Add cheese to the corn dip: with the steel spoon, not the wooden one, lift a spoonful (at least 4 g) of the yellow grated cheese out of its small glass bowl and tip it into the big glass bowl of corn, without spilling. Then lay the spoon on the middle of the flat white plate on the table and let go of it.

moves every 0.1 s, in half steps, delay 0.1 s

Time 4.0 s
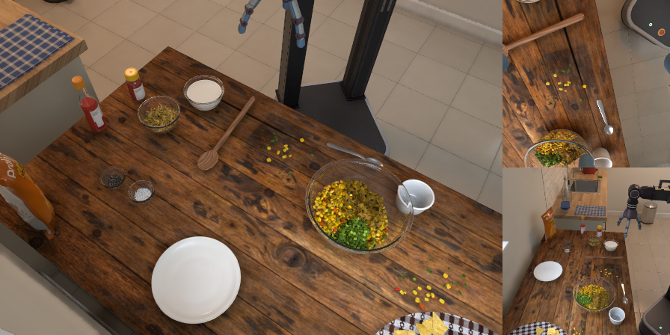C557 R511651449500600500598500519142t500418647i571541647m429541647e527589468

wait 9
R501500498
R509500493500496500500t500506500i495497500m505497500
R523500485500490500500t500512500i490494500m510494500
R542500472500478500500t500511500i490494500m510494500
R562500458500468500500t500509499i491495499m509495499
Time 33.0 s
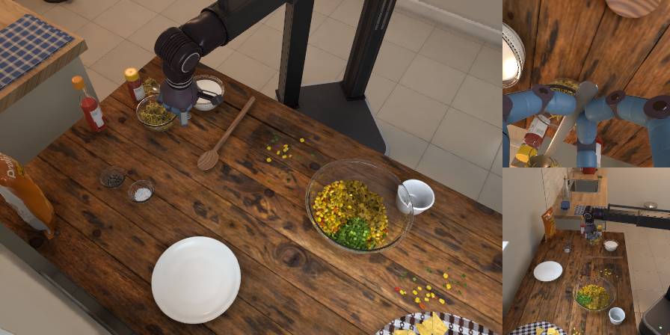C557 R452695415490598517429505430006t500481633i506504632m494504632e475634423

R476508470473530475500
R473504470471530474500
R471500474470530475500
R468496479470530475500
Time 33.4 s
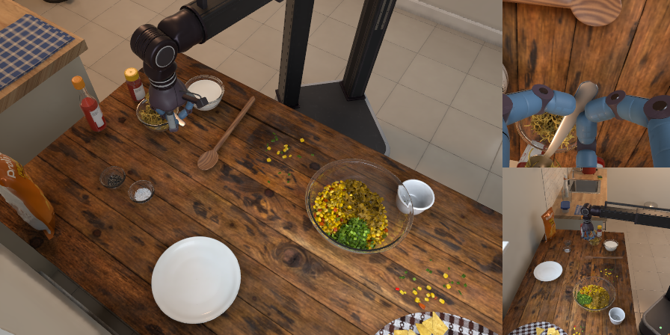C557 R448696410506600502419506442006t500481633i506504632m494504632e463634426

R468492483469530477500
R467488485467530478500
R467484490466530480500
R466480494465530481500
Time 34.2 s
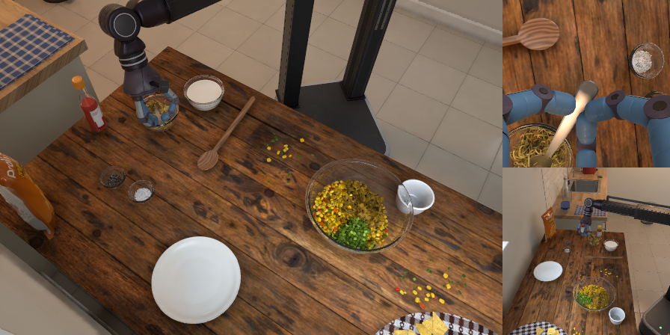C557 R438690406520590462405508469006t500481633i506504632m494504632e446634444

R469460514462530489500
R472456516461530491500
R473454521460530493500
R477452523462530494500
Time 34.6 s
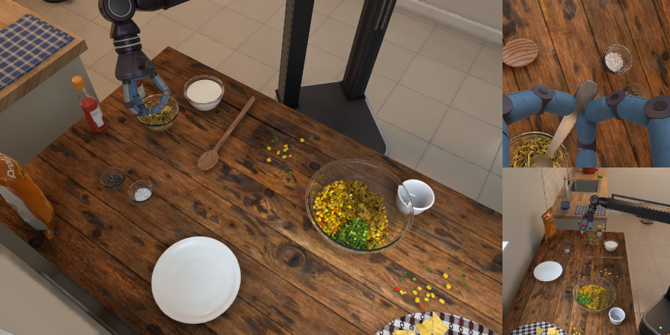C557 R433683407517579441402508483006t500481633i506504632m494504632e444634457

R480452525465528496500
R486458520472524497500
R491466515479518499500
R495480509487510499500
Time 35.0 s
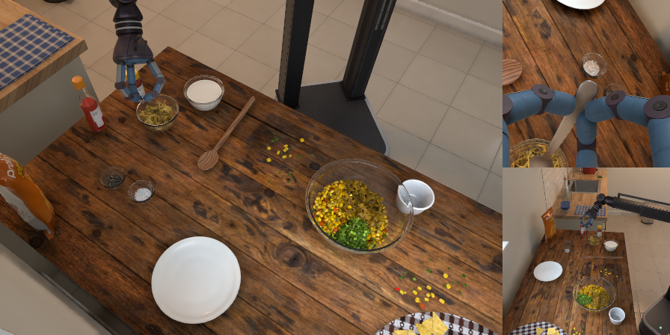C557 R431676410509568427400509496006t500481633i506504632m494504632e447634468

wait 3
R500500500
hold
hold
R500508500e502510501
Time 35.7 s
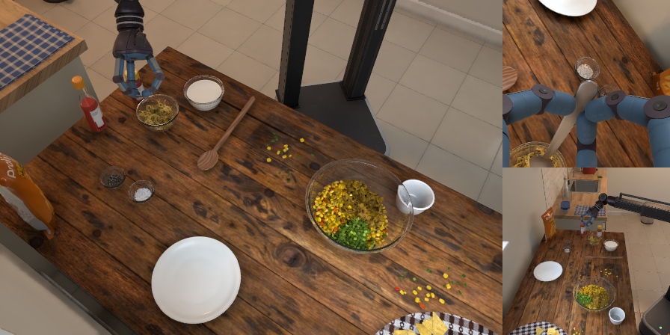C557 R430674411508565425400509497006t500481633i506504632m494504632e447634470

R500522500e502524501
R500542500e501540498
R500560500e502552497
R500574500e501560494
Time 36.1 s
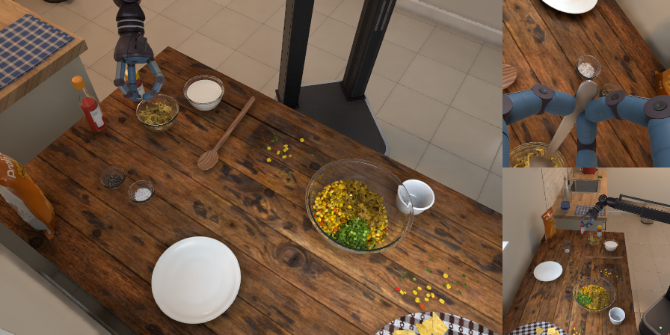C557 R430679411508565425400509497006t500481633i506504632m494504632e447639470

R500574500e501562494
R500570500e502562497
R500566500e502562501
R500556500e501562505
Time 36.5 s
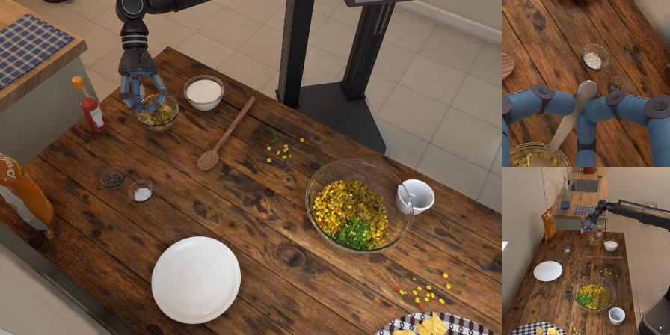C557 R430690411508567426400509497006t500481633i506504632m494504632e447649469

R500540500e501546505
hold
hold
hold
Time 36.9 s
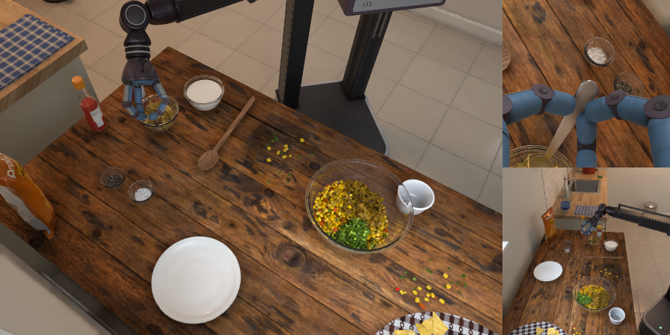C557 R430695411508565425400509497006t500481633i506504632m494504632e447655470

hold
hold
R500510500506500501500
R500524500515500502500
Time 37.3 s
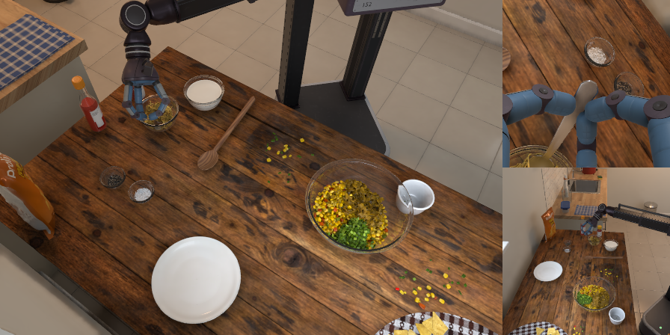C557 R430695411508566425400509497006t500481633i506504632m494504632e447655470

R500540500528500500500
R501552503537500501500
R499556509544500500500
R499556518546500501500
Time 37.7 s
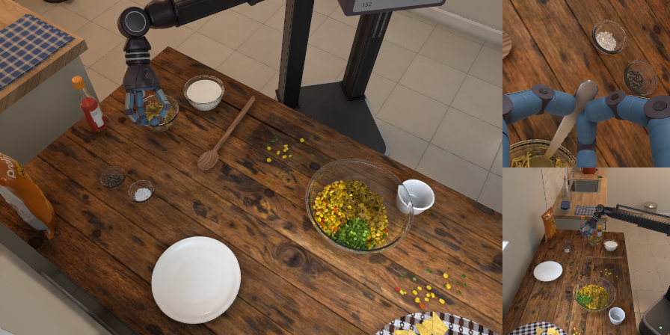C557 R430702411507577437400509499006t500481633i506504632m494504632e447655463

R498546522541500501500
R499534525532500501500
R499520521521500501500
hold
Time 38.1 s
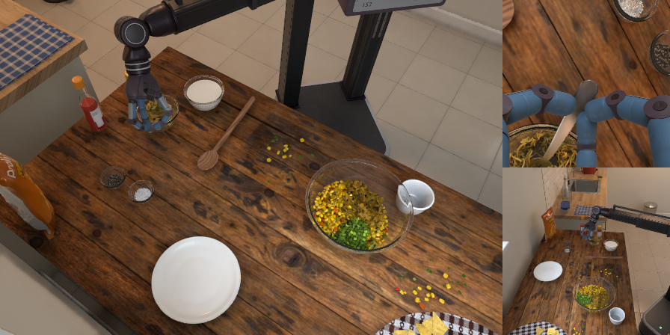C557 R430709415507588453400508500006t500481633i506504632m494504632e447655458

hold
hold
hold
hold
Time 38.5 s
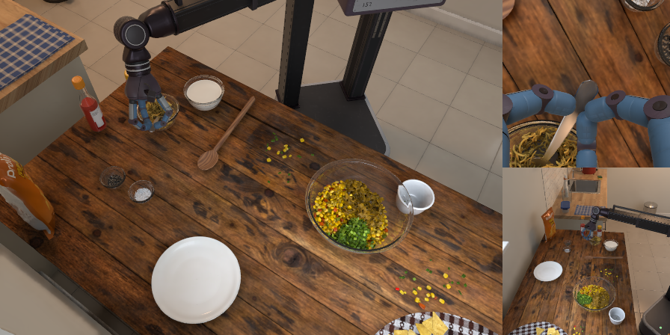C557 R430710416507589455400508501006t500481633i506504632m494504632e447655458

hold
hold
hold
R500494500
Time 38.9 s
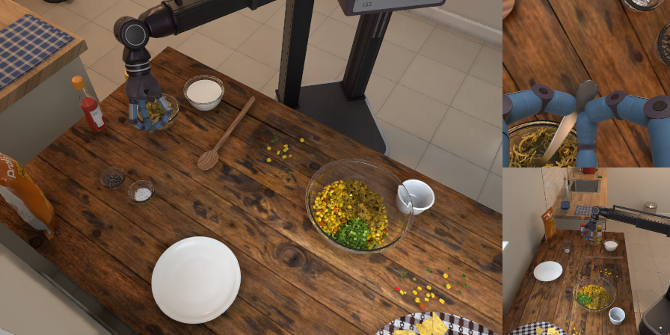C557 R430710416507589455400508500006t500481633i506504632m494504632e447655458

R500488500e500488500
R500484500e500484500
hold
hold
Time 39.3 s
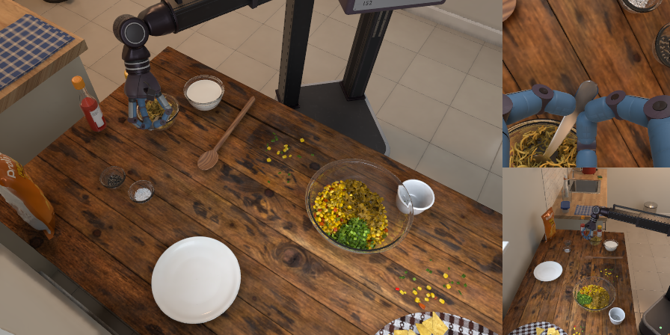C557 R430708416507589455400508500006t500481633i506504632m494504632e447653458

hold
hold
hold
R501506498509500501500
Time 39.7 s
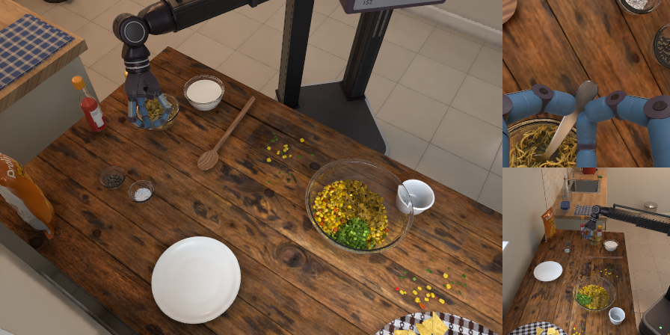C557 R430707416507589455400508500006t500481633i506504632m494504632e447653458

R501514498518500501500
R500520496525500501500
R501520494526500499500
R501514494521500501500
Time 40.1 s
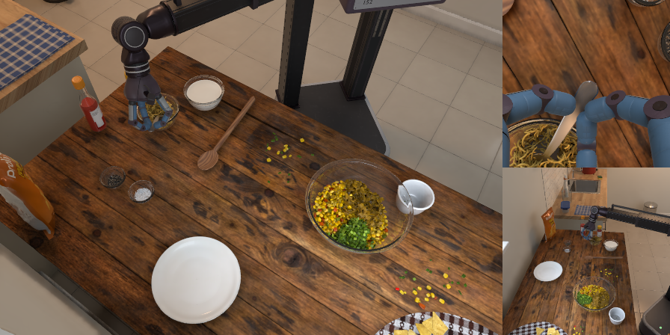C557 R430710416507593464400508501006t500481633i506504632m494504632e446653452

hold
hold
hold
hold
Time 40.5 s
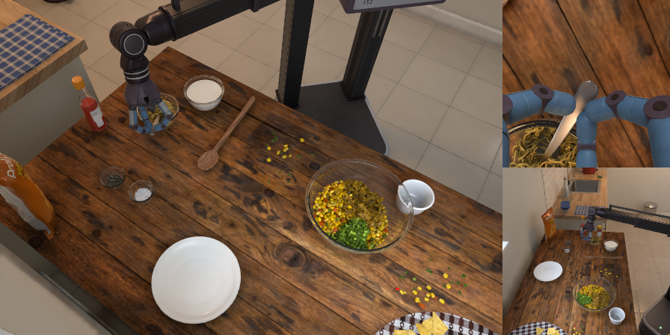C557 R430711416506595469400507502006t500481633i506504632m494504632e447652449

hold
hold
R500496500
R500492500
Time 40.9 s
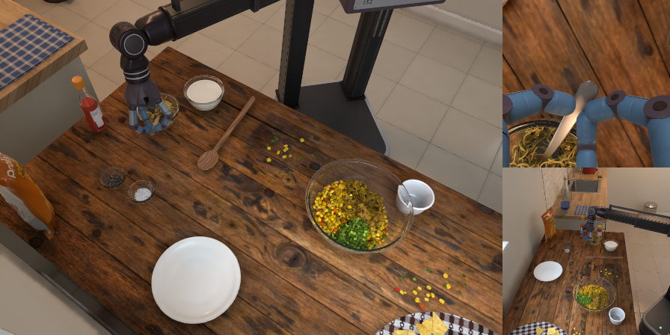C557 R430711416506595469400507502006t500481633i506504632m494504632e447652449

hold
hold
hold
hold
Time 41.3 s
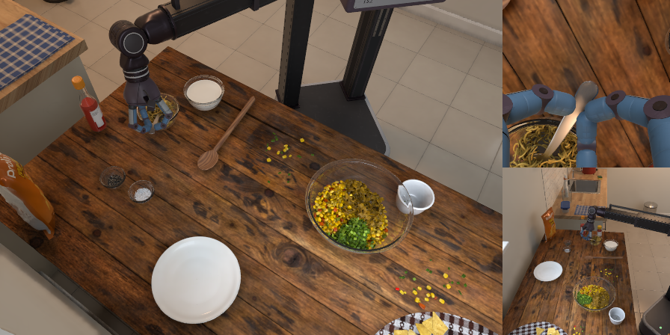C557 R430710416506595469400507502006t500481633i506504632m494504632e447651449

hold
R501502503505500499500
R500506504512500500500
R499512502523500500500
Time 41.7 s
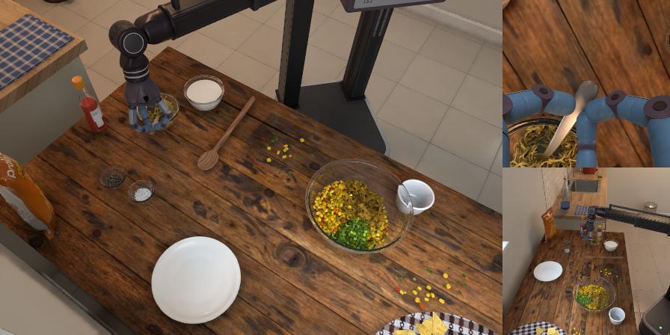C557 R430710416507595471400507502006t500481633i506504632m494504632e446652448

R499514497532500501500
R501514491541500501500
R501512487544500500500
R502506478546500501500
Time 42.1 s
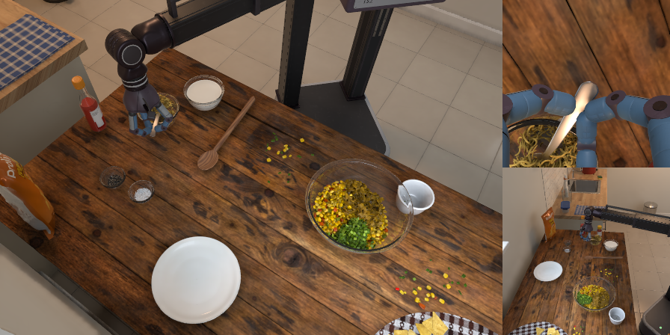C557 R430713416506599490400507503006t500481633i506504632m494504632e446652438

R501500470546500501500
R500496465546502501500
R500490465544502500500
R500488472537500501500
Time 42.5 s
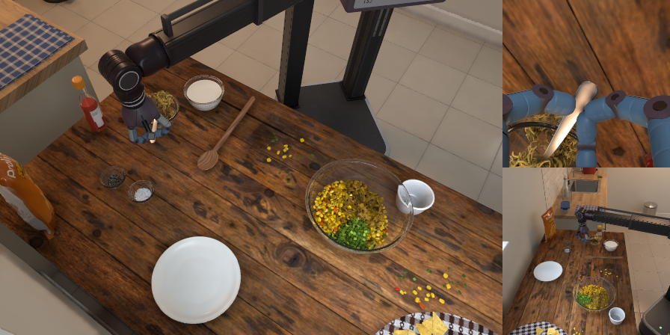C557 R430712412506599514400505505006t500481633i506504632m494504632e445652420

R501488479528500500500
hold
R501494494
hold
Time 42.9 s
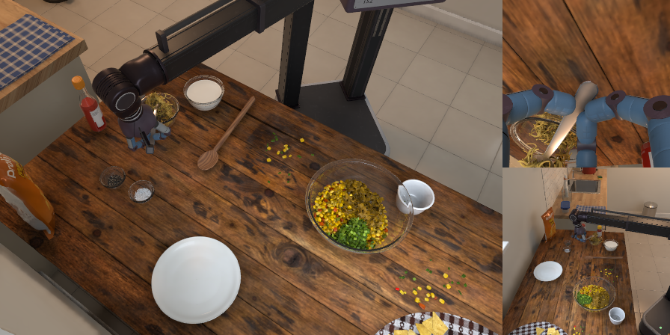C557 R430711409506596526400504506006t500481633i506504632m494504632e445652411

hold
hold
hold
hold
